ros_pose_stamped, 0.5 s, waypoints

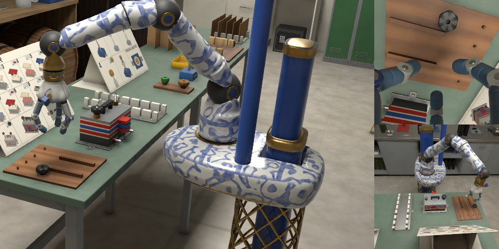R 478 342 988, 0 -1 -100, 97 -23 0, 47, tips 0 -31 146, 27 15 146, -27 16 146. Base. Camera -324 1637 1635, 27 -89 -38, -94 -32 8
pose: {position: {x: 0.4782, y: 0.3420, z: 0.9878}, orientation: {x: 0.785, y: 0.620, z: -0.005, w: 0.004}}
gripper: {position: 0.0468}
thumb: {thumb_x: 0.0000, thumb_y: -0.0313, thumb_z: 0.1462}
index: {index_x: 0.0275, index_y: 0.0152, index_z: 0.1464}
middle: {middle_x: -0.0273, middle_y: 0.0157, middle_z: 0.1459}
base: {forward: 0.0000, left: 0.0000, turn_left: 0.000}

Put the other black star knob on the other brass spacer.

pose: {position: {x: 0.4849, y: 0.4003, z: 0.9237}, orientation: {x: 0.531, y: 0.848, z: -0.001, w: 0.001}}
gripper: {position: 0.0464}
thumb: {thumb_x: 0.0000, thumb_y: -0.0307, thumb_z: 0.1462}
index: {index_x: 0.0278, index_y: 0.0150, index_z: 0.1463}
middle: {middle_x: -0.0274, middle_y: 0.0157, middle_z: 0.1459}
base: {forward: 0.0001, left: 0.0000, turn_left: 0.000}
